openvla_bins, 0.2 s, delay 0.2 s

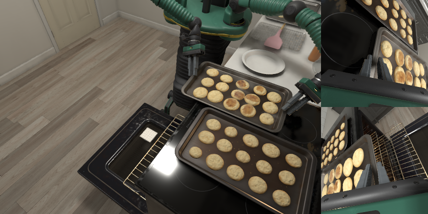R 169 -174 1097, -4 100 -1, -72 -2 70, 17. L 560 14 928, -66 70 27, -74 -67 -6, 17. Base. Camera 1330, -1 -66 -75

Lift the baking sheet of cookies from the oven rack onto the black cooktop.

128 128 128 128 128 128 0 128 128 128 128 128 128 0 128 128 128
